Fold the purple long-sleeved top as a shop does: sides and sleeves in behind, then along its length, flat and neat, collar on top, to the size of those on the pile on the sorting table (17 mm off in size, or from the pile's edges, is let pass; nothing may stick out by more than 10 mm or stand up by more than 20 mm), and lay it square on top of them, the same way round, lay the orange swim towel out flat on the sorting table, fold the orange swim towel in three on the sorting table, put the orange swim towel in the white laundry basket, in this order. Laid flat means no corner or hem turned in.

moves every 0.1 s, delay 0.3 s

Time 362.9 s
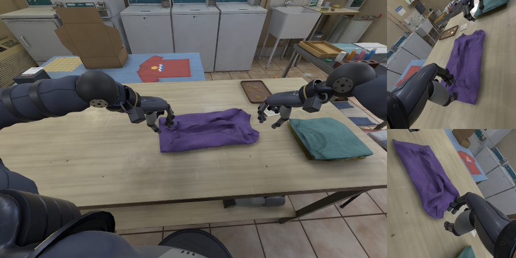C548 R568589341503600499435503576027t515526624i524568625m506568625r490540566l478540559e629546259 L477588335507600502429506430021t515471624i523435625m506435625r490460566l478461559e378548297 E518548

R498505498499483499500 L504507498501513497500
R497505498499483499500 L503507499502513497500
R497505498500484499500 L504507498502513497500
R497505499500484499500 L504506498502513497500
R498506498499483499500e494502510 L504506498502513496500
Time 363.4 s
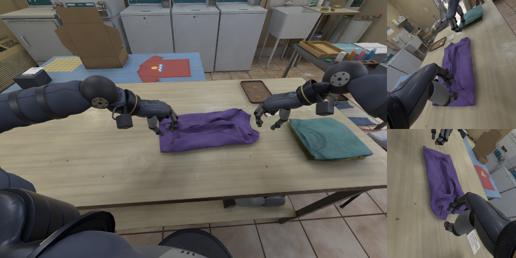C548 R567591340505600500414505551027t515526624i524568625m506568625r490540566l478540559e627549263 L479591334512599502414511450021t515471624i523435625m506435625r490460566l478461559e377550294 E518548

R498506498499483498500 L504507498503513496500
R497507498499483498500 L504508498503513496500
R495508497499483498500 L504508497503513496500
R496510497498483498500 L503508498503512495500
R496511498498484498500 L502510498503512496500
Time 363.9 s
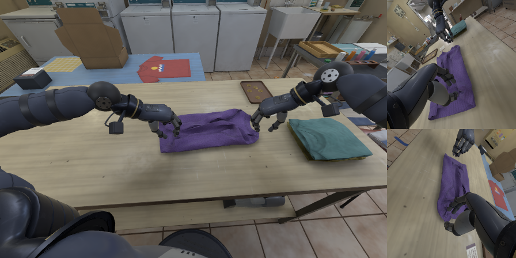C548 R566594340507600500404507526027t515526624i524568625m506568625r490540566l478540559e624551268 L481595333518598502406518470021t515471624i523435625m506435625r490460566l478461559e377551294 E518548

R498514499499487499500 L501513499502508497500
R499516499499490499500 L500515500
R500515499 L500513500500501500500
R500511500 L500510500
R500506500 Li500499500
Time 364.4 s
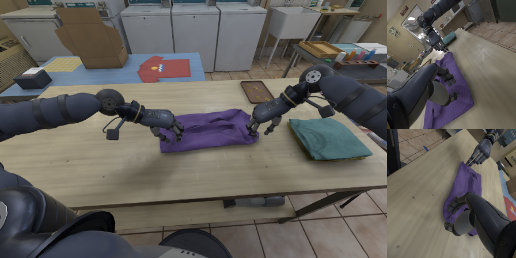C548 R564600339510599501401510496027t515526624i524568625m506568625r490540566l478540559e619555273 L483600332526597503404526491021t515471624i523435625m506435625r490460566l478461559e377553295 E518548

L500502499t501495499i500501500m500502500r500500499l501500499
Lt501491498i500503499m500504499r500500497l501500497
Lt501489497i500505499m500504498
Lt500494498m500503499r500500497l501500497
Lt500501500i500501500m500500501r500500497l501499497
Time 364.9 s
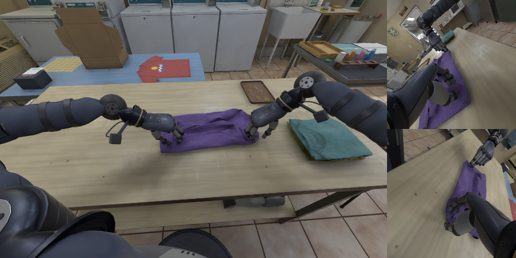C548 R564605338511599500401511492027t515526624i524568625m506568625r490540566l478540559e618557274 L483604332526597502404526492018t515469624i523435625m506436625r490460566l479461559e377553295 E518548

R500502500 Lt500504502i500499501m500499501
R501504500 Lt500505502i500498501r500499498l500499499
R501505500
R501504500 Lr500499500l500500501
R500504500 Lr500499502l500500502
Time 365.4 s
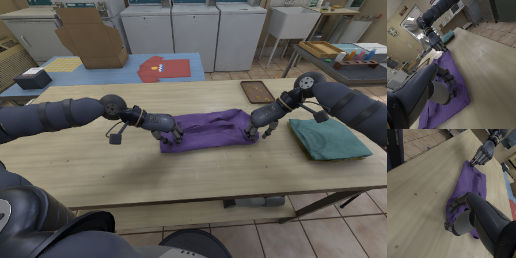C548 R564606338511599500401511492027t515526624i524568625m506568625r490540566l478540559e618557274 L483604332526597502404526492011t516464623i523438625m506439624r490460561l479460554e377553295 E518548

R501505500 Lt500501501m500500501
R501505500 Lr500500502l500500502
Lt500501500
Lr500501502
Rm501501501 Li500501500l500501501
hold
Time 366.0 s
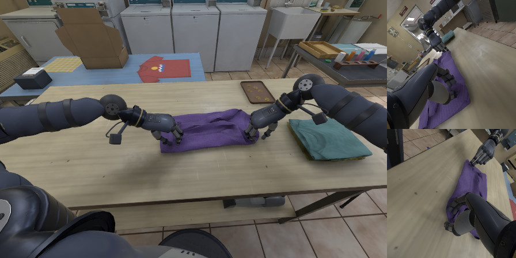C548 R564607339510599501401510492026t515526624i524567625m506567625r490540566l478540559e618558274 L483604332526597502404526492014t515467624i523437625m506438625r491459563l479460557e378553296 E518548

hold
Rm500502502
hold
Ri500502501 L501501501l500500501
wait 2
Rm500503501 L501502501
hold
R501504500 L501502500
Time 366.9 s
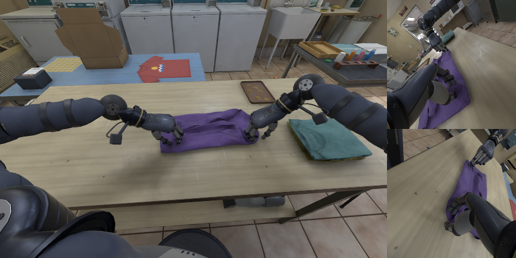C548 R564607339510599501401510492026t515526624i524567625m507567625r490540566l478540559e618558274 L483605332526597502404526492014t515467624i523438625m506439625r491460564l478461559e378553296 E518548

hold
Rm500503501 L499501500
L497501501
L496502501
Ri499502500 L496502501
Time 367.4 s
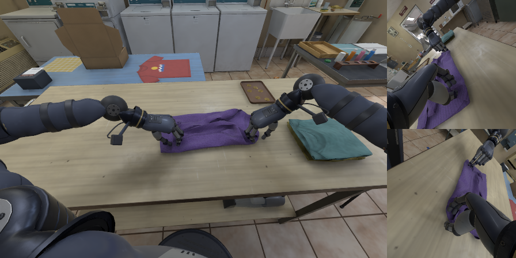C548 R564607339510599501401510492026t515526624i524567625m506567625r490540566l478540559e618558274 L483605332526597502404526492014t515467624i523438625m506439625r491460564l478461559e378554296 E518548

L496502501
L496501501
L496501501
Ri501502501 L495502501
L495502501
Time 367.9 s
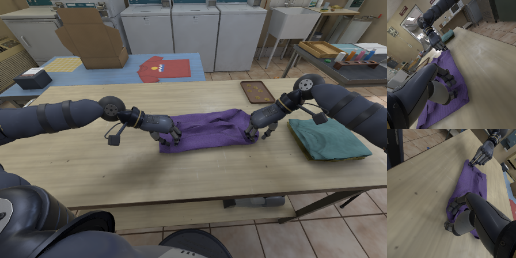C548 R564607339510599501401510492027t515526624i523568625m506568625r490540566l478540559e618558274 L481606332526597502404526492013t516466623i523438625m506438625r491460564l478461559e377554294 E518548

Rm500503502 L496502501t499502501
L496502501
L495502501
Rm500503501 L495502501
L495502502
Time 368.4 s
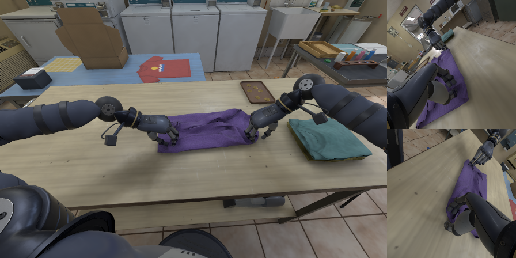C548 R564607339510599501401510492027t515526624i523568626m506568625r490540566l478540559e618558274 L479606332526597502404526492011t516464623i523438625m506438625r491460564l478461559e376553293 E518548

L495502502
L495503501
Rm500503501
L498502501
L499502501
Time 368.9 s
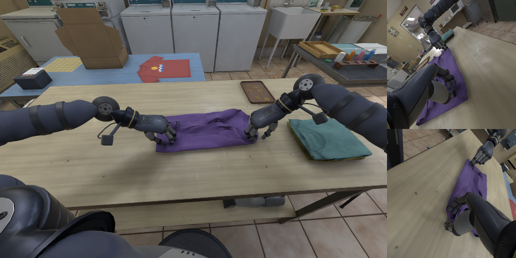C548 R564607339510599501401510492027t515526624i523568626m506568625r490540566l478540559e618558274 L477606333526597503404526492009t515463623i523438625m506438625r491460564l478461559e375553291 E518548

Ri501501500
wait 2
L500492501t500506502i500499500r500500501
L501484502499500501500t500509502i501497500m500497500
L502480503499500502500t500510501i501494500m500494500l501500501
L504480505500500503500t500508500i500494500m500493500r500500501
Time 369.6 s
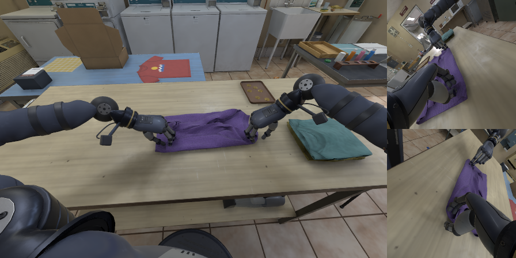C548 R564607339510599501401510492027t515526624i524568625m506568625r490540566l478540559e618558274 L476606333526597502404526492009t515462623i523438625m506438625r491460564l478461559e375553290 E518548

L507483508500500503500
Ri500502500 L510486511
L515488514500500502500
R501505500 L519489516500500503500
L523491520
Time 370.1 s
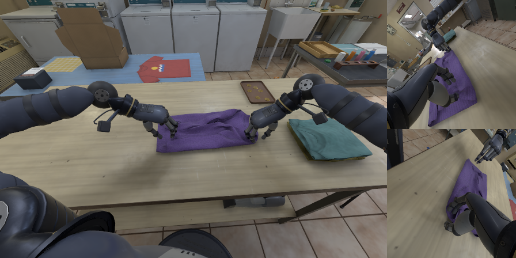C548 R564607339510599501401510492027t515526624i524568625m506568625r490540566l478540559e618558274 L478597335522598502403522492028t515475624i523432625m506431625r491460566l479461560e376552293 E518548

L526492523500500502500
L530493526500500502500
L534495528500500502500e532495536
Ri500501501 L537496531500500503500e537494535
L538497532e541496534
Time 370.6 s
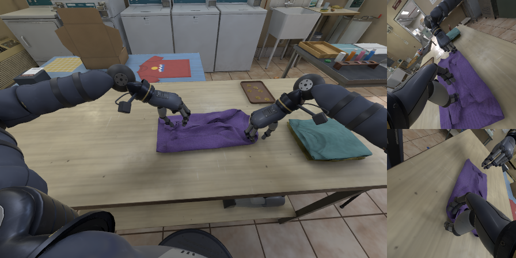C548 R564607339510599501401510492027t515526624i524568625m506568625r490540566l478540559e618558274 L489591345518598501402518492029t515475624i523431625m506431625r491460566l479461560e385552307 E518548

L533499527500499502500e535497526
L524500520
L512500511
hold
hold
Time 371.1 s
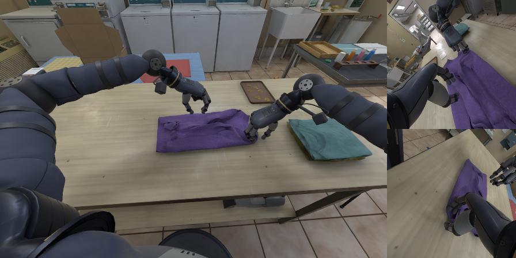C548 R564607339510600501401510492027t515526624i524568625m506568625r490540566l478540559e618558274 L507590360514599501401514491029t515475624i523431625m506431625r491460566l479461560e404550324 E518548

hold
L510501503
L520501507500500501500
L530501510
L536501512500500502500
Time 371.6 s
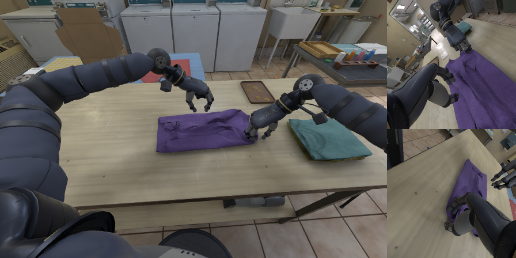C548 R564607339510599501401510492027t515526624i524568625m506568625r490540566l478540559e618558274 L509590362514599501401514491029t515475624i523431625m506431625r491460566l479461560e408550326 E518548

L537501513500500502500
L536501513500500502500e536495512
L534502512e535496510
Ri500502500 L532502511500500501500e534498508
L530504510500500502500e533500506
